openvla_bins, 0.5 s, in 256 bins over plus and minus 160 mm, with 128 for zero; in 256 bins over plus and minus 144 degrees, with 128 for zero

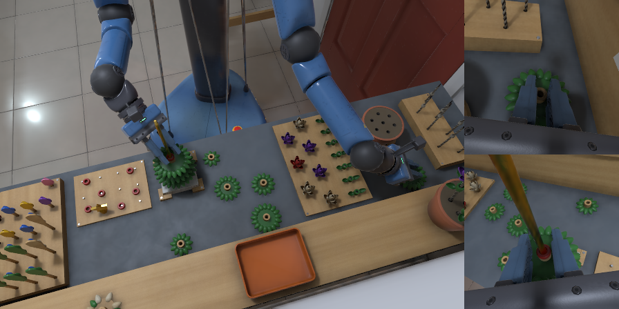R -154 1 831, 58 76 28, -70 65 -30, 28. L 500 46 923, 81 19 56, 9 90 -43, 18. Base. Camera 883, -2 -44 -90

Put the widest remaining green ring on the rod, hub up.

81 114 135 128 128 128 77 99 107 92 128 131 134 0 128 128 128
